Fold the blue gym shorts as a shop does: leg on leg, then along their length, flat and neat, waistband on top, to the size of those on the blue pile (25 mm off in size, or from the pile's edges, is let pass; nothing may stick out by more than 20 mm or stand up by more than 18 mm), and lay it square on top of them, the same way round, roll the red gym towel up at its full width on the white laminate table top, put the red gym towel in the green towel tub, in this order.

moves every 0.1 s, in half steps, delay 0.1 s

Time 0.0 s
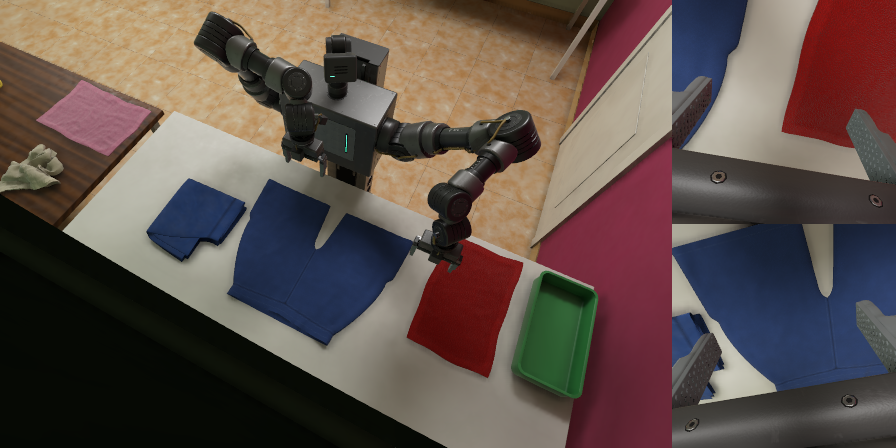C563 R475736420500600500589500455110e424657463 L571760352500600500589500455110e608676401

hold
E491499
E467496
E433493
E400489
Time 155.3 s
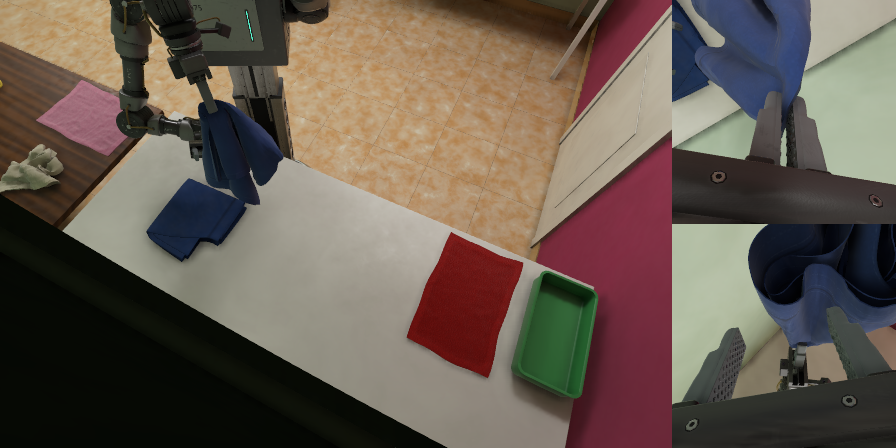C563 R407719417535443426593524526067e323749480 L429655401515594469541466415007e464591467

hold
hold
hold
hold
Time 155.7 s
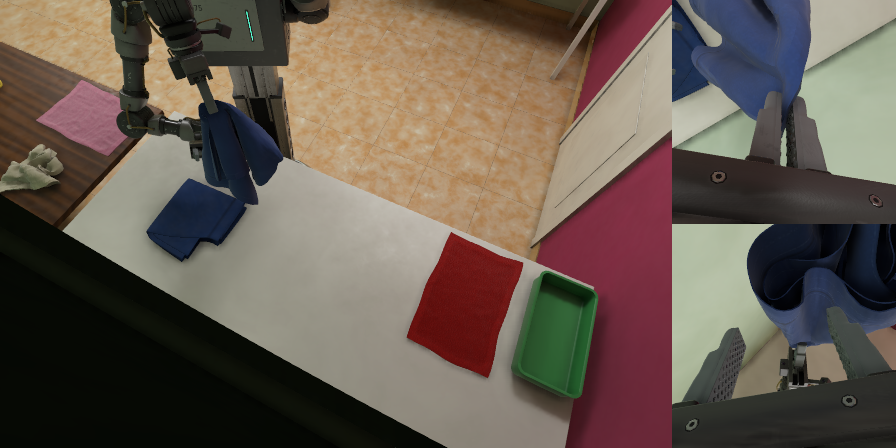C563 R407719417536443426593524526067e323749480 L429655400515594469541466415007e464591467

hold
hold
hold
hold
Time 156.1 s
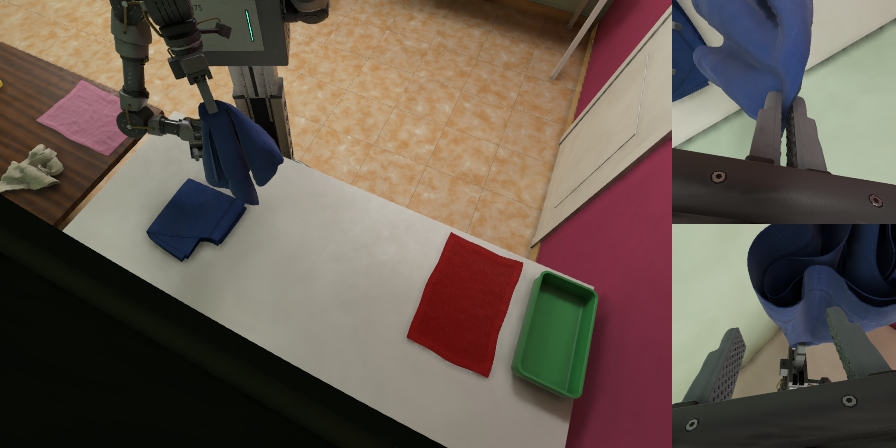C563 R407719417536443426593524526067e323749480 L429655400515594469541466415007e464591467

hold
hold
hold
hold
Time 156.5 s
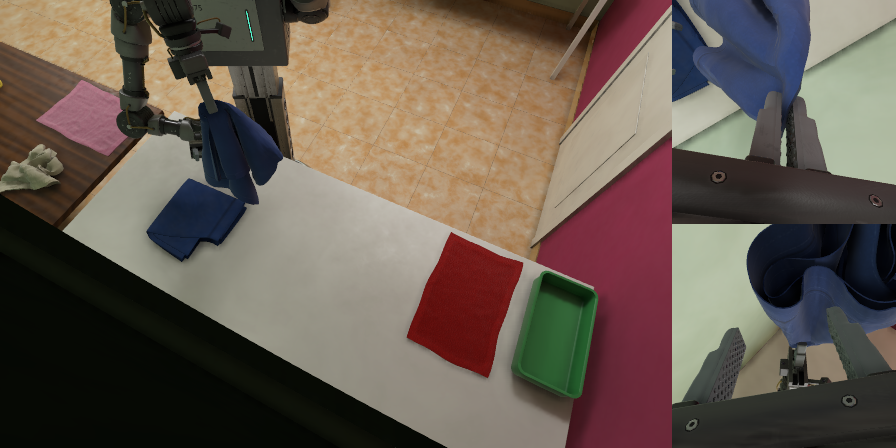C563 R407719417536443426593524526067e323749480 L429655401515594469541466415007e464591467

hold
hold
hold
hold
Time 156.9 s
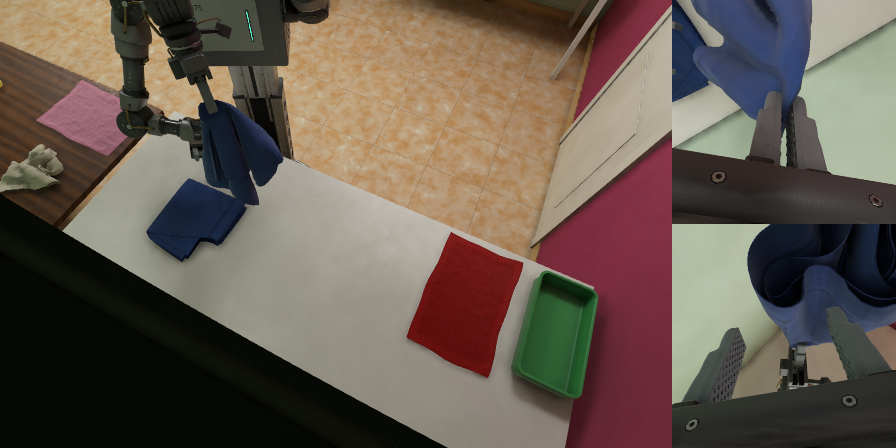C563 R407719417536443426593524526067e323749480 L429655400515594469541466415007e464591467

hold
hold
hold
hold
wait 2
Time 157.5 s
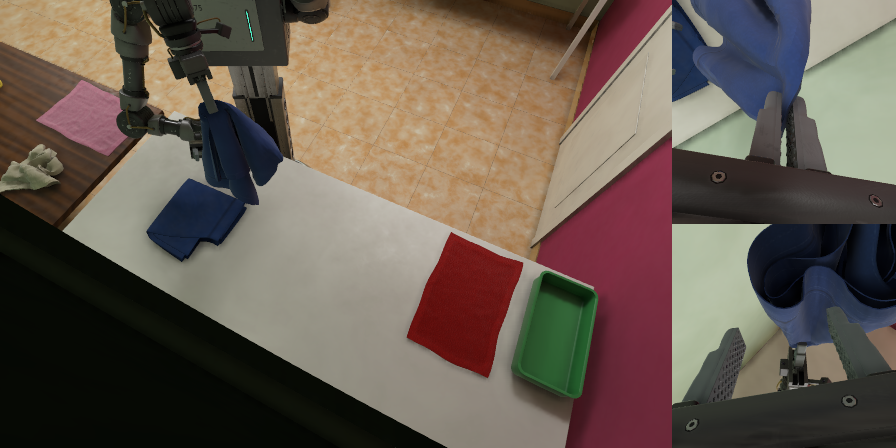C563 R407719417536443426593524526067e323749480 L429655400515594469541466415007e464591467

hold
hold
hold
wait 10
R500494496501492497503
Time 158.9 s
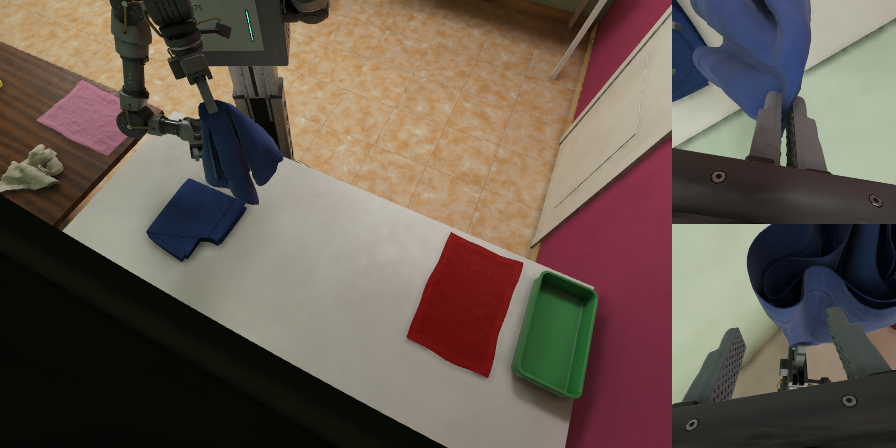C563 R407719417536443426593524526067e323749480 L429655400515594469541466415007e464591467

R498490490501482497500
R497486486500478496500
R497488486500478496500
R499488486500476496500
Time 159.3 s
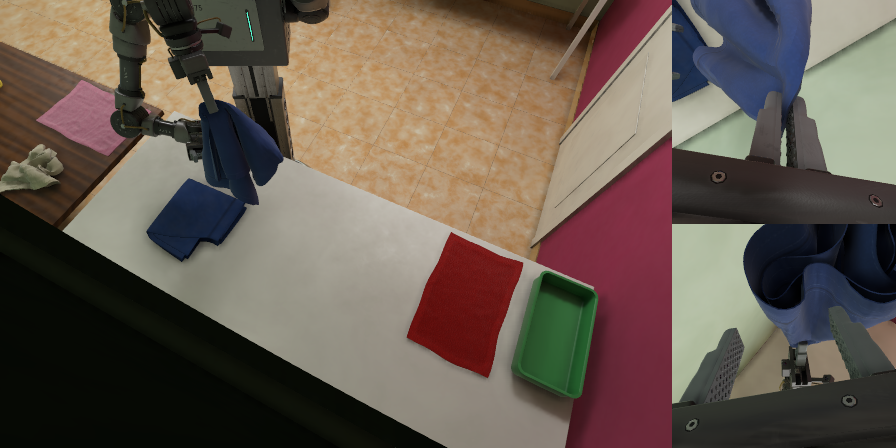C563 R407717416541442430591522535070e319746477 L429655401515594469541466415007e464591467

R499488486500476496500
R499488487500478496500
R499486487500480496503
R504486488501486497500
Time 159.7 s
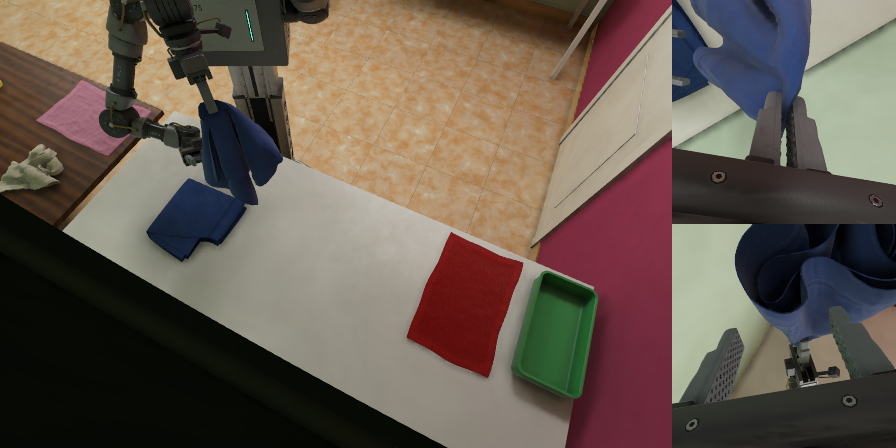C563 R407715412551441438584518551070e313741472 L429655400515594469541466415007e464591467

R508486486
R516484485
R519480482
R520478479
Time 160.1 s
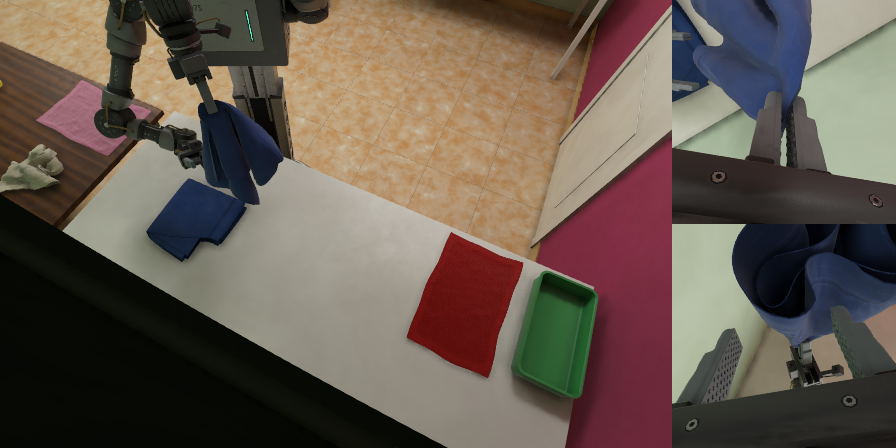C563 R408712409553441440582517555073e314739469 L429655400515594469541466415007e464591467

R520480479
R518478480e518488474
R516480481
R515482483
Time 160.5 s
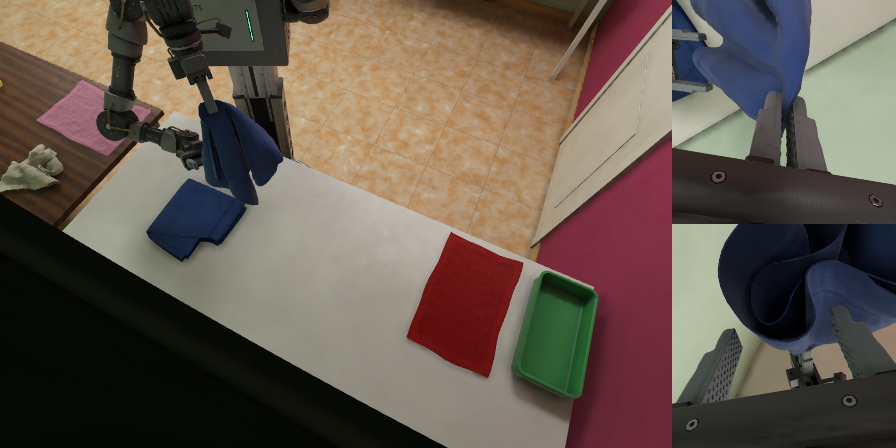C563 R412707405553441440582517555073e318737464 L429655400515594469541466415007e464591467

R514486486
R508490493
hold
hold
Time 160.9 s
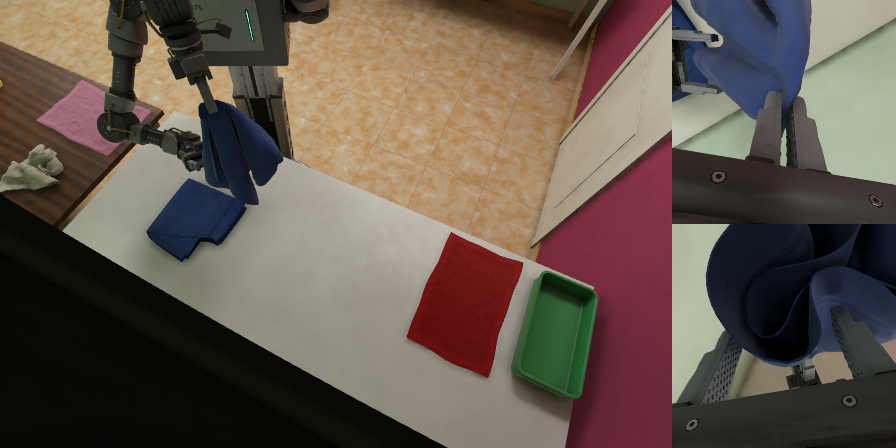C563 R415705402553441440582517555073e319736462 L429655400515594469541466415007e464591467

hold
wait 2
R502500499500500500491
R503502497500500500483
R503502497
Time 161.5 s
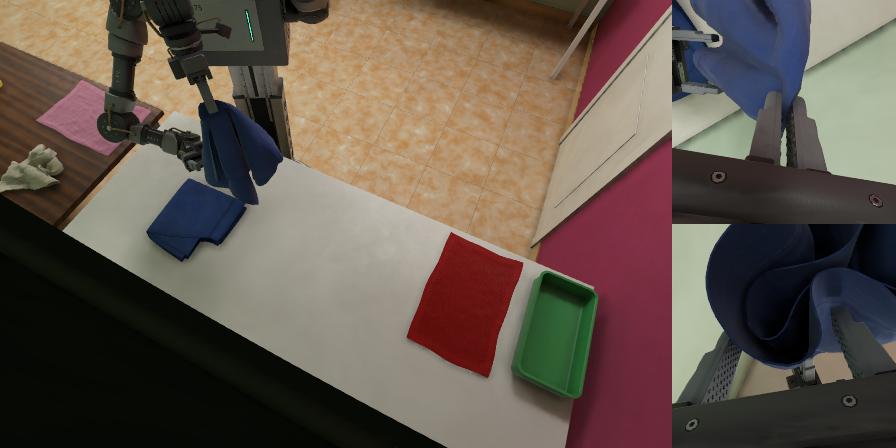C563 R415705402553441439582517555065e319736462 L429655400515594469541466415007e464591467

R503500497
hold
hold
R500500500500500500492
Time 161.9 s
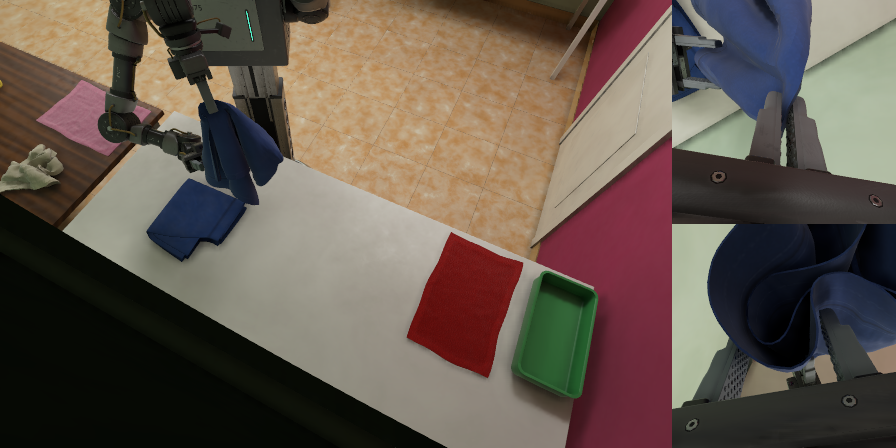C563 R415705401553441440582517555056e320736462 L429655400515594469541466415007e464591467

hold
hold
hold
R501500502500500500490
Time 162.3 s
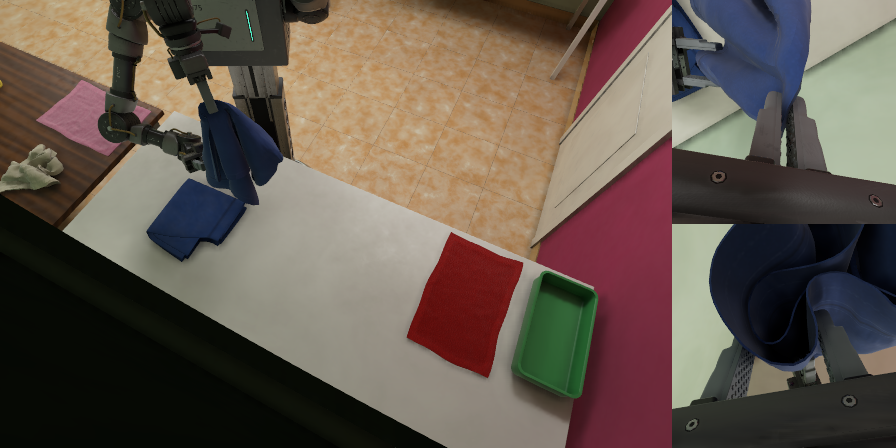C563 R415705401553441440582517555048e320736462 L429655400515594469541466415007e464591467

R501500502500500500490
hold
hold
R500500500500500500490
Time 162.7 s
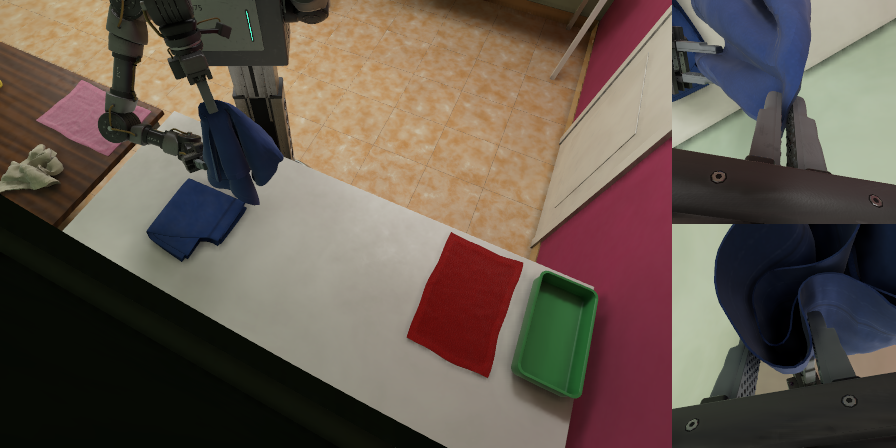C563 R415705401553441439582517555038e320737462 L429655400515594469541466415007e464591467

R500500500500500500490
R500498500500500500490
hold
R501498502498500501494
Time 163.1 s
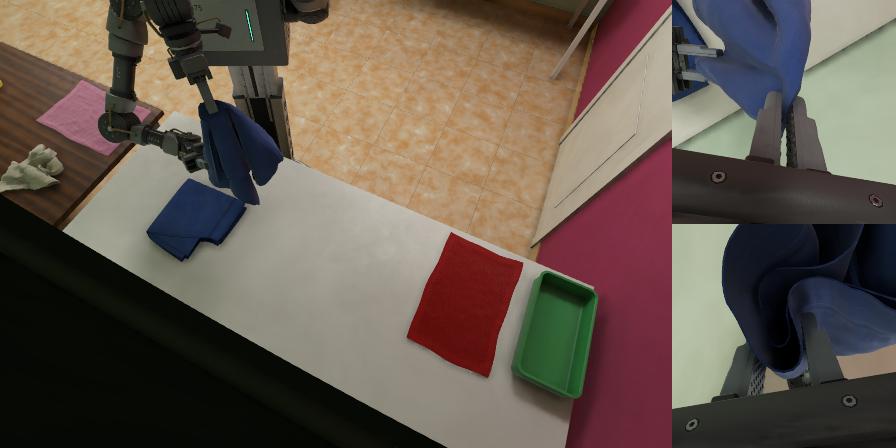C563 R415705401553441439582517555028e320736462 L429655400515594469541466415007e464591467

R501500502
hold
hold
R500500500500500500490
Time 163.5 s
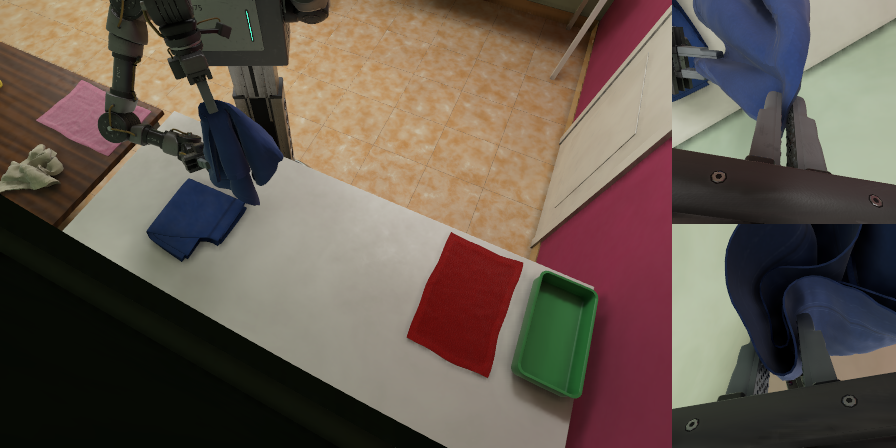C563 R415705401553441440582518555022e320736462 L429655400515594469541466415007e464591467

R500500500500500500490
R498500501500500500503
hold
R501498502500500500492
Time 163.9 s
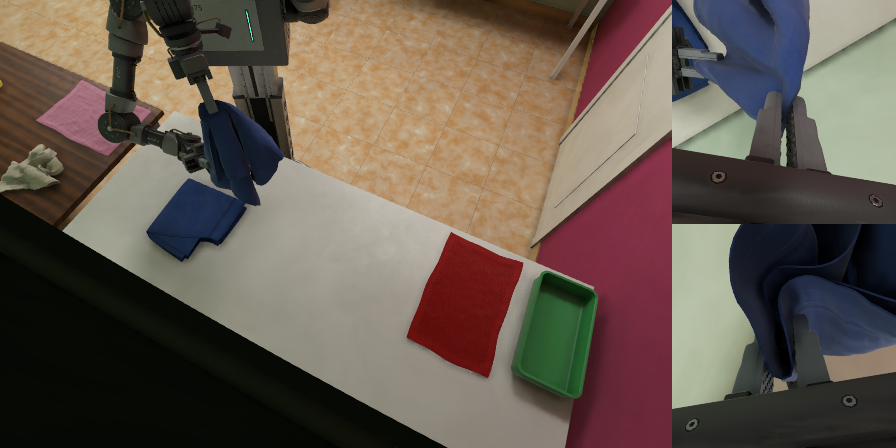C563 R415705401553441440582518555016e320736462 L429655400515594469541466415007e464591467

hold
hold
hold
R500500500500500500494
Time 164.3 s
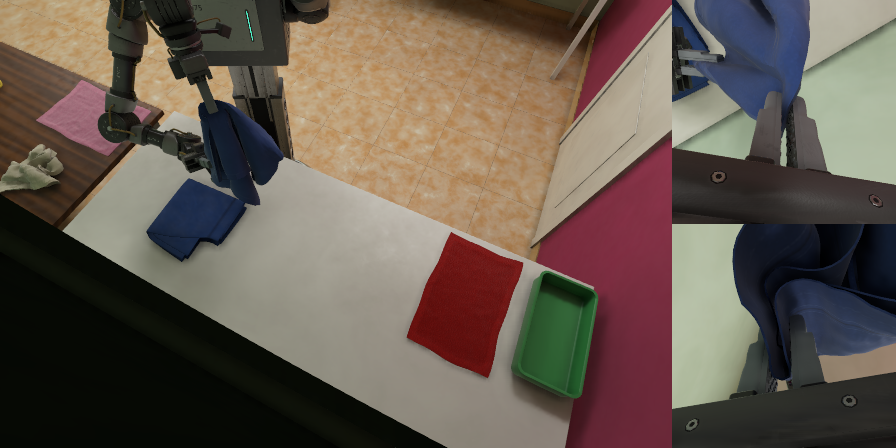C563 R415705401553441440582518555011e320736462 L429655400515594469541466415007e464591467

R500500500500500500494
R498500501500500500495
R499500503500500500495
R501500502500500500495
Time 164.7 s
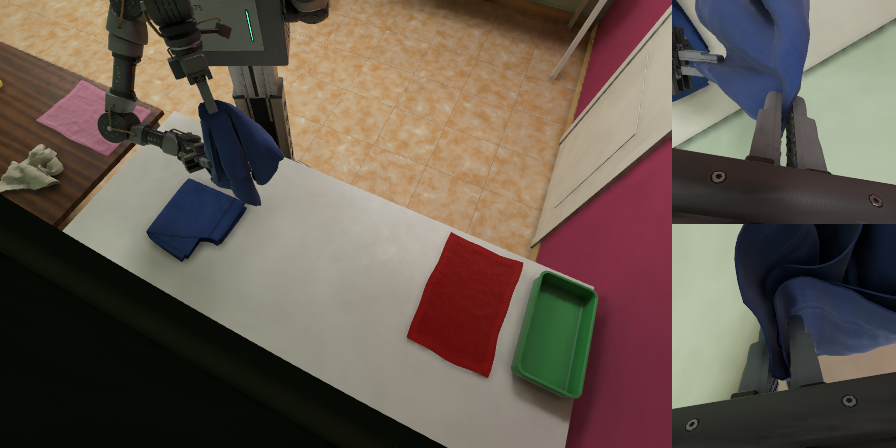C563 R415705401553441440582518555010e320736462 L429655400515594469541466415007e464591467

hold
hold
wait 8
R500500500500500500518
hold
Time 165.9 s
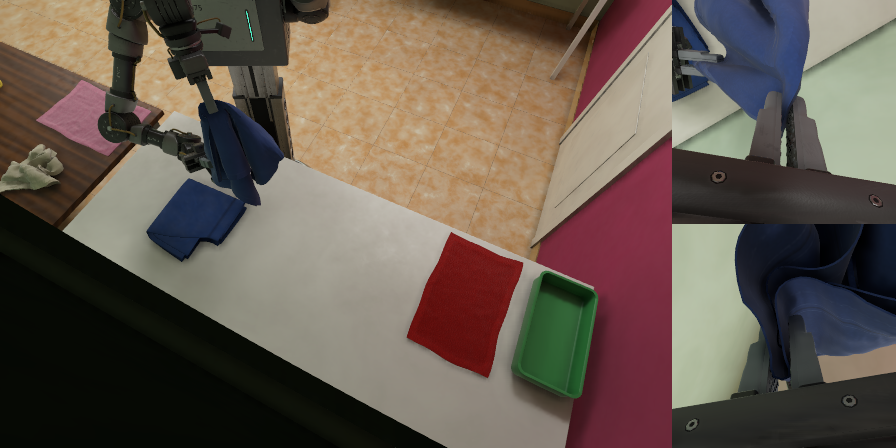C563 R415705401554441440581518555010e320736462 L429655400515594469541466415007e464591467

hold
hold
hold
hold
